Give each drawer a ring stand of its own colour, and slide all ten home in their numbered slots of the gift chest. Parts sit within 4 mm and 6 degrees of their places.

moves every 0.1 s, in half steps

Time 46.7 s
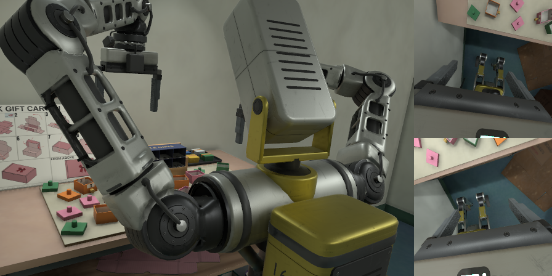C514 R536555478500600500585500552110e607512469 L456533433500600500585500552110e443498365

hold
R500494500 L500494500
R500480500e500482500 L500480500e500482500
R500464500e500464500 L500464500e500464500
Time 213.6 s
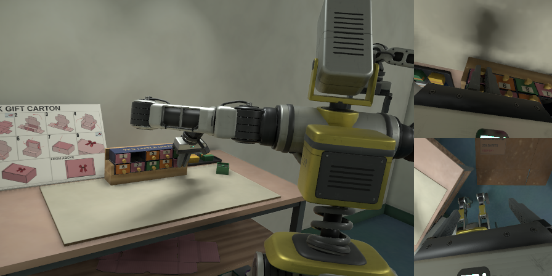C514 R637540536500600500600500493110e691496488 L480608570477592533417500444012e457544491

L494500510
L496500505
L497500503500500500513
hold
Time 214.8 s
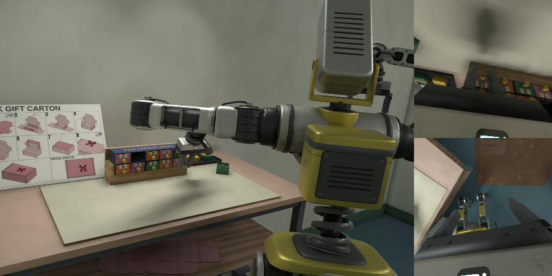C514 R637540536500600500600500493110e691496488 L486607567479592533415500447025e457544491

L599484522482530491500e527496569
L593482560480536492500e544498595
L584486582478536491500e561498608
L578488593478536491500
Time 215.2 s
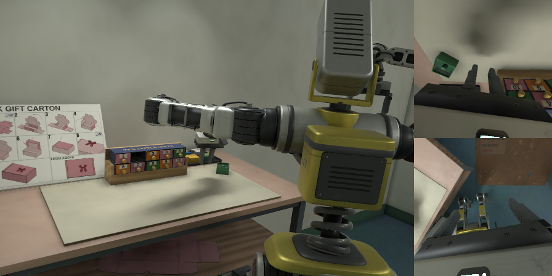C514 R637540536500600500600500493110e690496488 L506604577492597522405499469025e465544509

L569490598479536494500
L563494598480534496500
L550502586482528497500
L539510575486524499500
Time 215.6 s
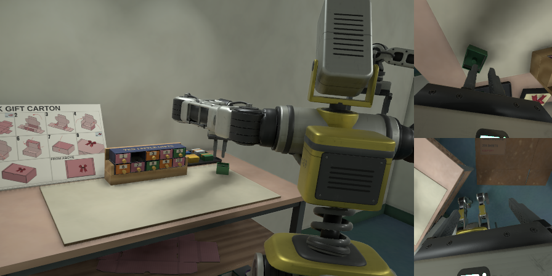C514 R637540536500600500600500493110e690496488 L520603597499600507400500493025e486544530

L530514566489520500500
L522522547491514501500
L514528531496508500500
L502522516499504502500
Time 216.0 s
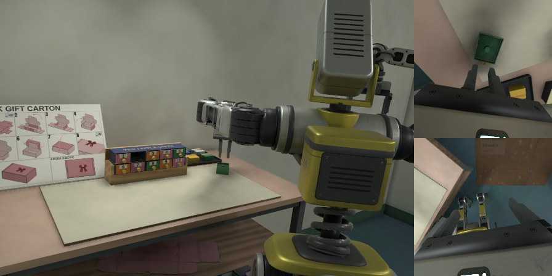C514 R637540536500600500600500493110e690496488 L525607608500600500400500504025e504547539

hold
hold
L498500499500500500500
hold
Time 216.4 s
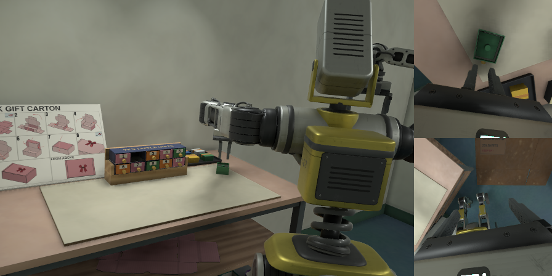C514 R637540536500600500600500493110e690496488 L525608608500600500400500505025e506547539

L500502500
L500512500
L500526500
L500538500
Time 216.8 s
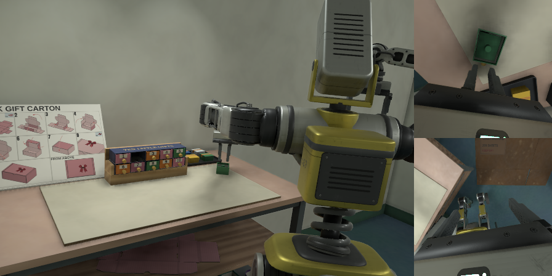C514 R637540536500600500600500493110e690496488 L525612608500600500400500505025e506548539

L499544497
L498536499
L500524500
L502512501
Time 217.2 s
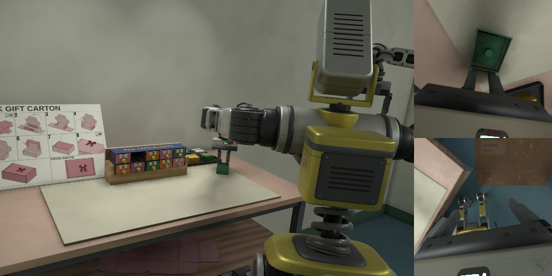C514 R637540536500600500600500493110e690496488 L525618608500600500400500505025e507552539

L500508500500500500475
L500504500
hold
hold
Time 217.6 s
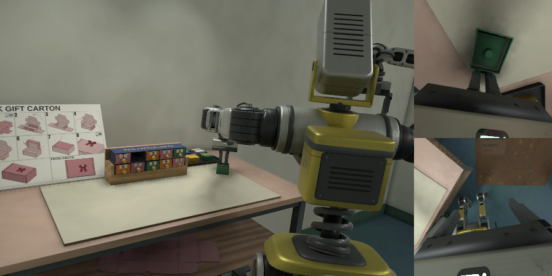C514 R637540536500600500600500493110e690496488 L525619608500600500400500505012e508552539

L501498498
L500484496500502500500
L495466490500506500500
L487460467500520500500
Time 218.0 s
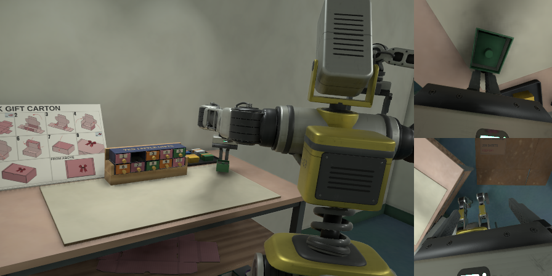C514 R637540536500600500600500493110e690496488 L525614606500600500400500509012e505551538

L477464439500536500500
L465470420498550499500
L457474408498560499500
L448476402498568499500
